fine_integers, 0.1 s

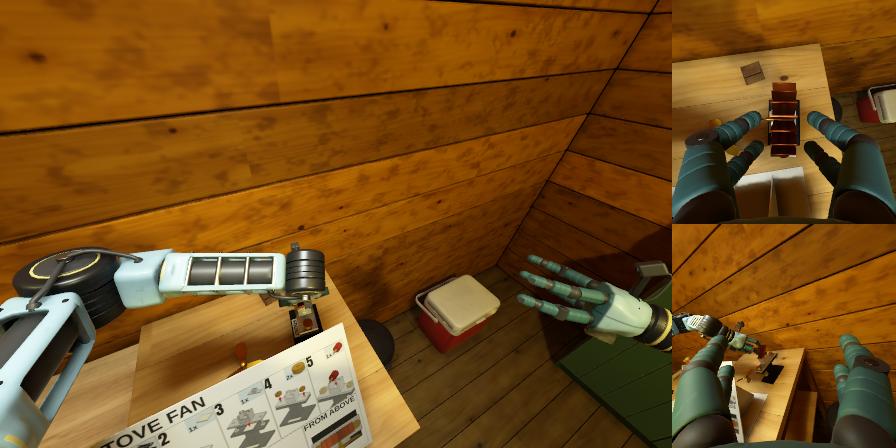R 438 -328 370, 60 80 -7, 73 -58 -37, 112, tips 19 -66 131, 19 66 131, -19 66 131, -19 -66 131. L 496 115 208, 45 19 -87, 37 -93 -1, 46, tips 19 31 131, 19 -31 131, -19 -31 131, -19 31 131. Base. Camera 139 5 713, 78 5 -62, 7 -100 0
43786,-32834,36968,-17669,-5017,-13591,11170,1857,-6584,13116,1857,6568,13122,-1857,6568,13122,-1857,-6568,13122,49626,11475,20809,-28931,-5551,-7521,4646,1871,3144,13098,1857,-3122,13051,-1857,-3093,13078,-1857,3103,13074,0,0,0

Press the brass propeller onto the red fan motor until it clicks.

43767,-32848,36968,-17674,-5020,-13603,11170,1857,-6583,13116,1857,6567,13123,-1857,6567,13122,-1857,-6567,13123,48103,12334,24611,-29258,-6931,-5173,4702,1872,3237,13091,1857,-3182,13049,-1857,-3123,13081,-1857,3120,13074,-2,4,0
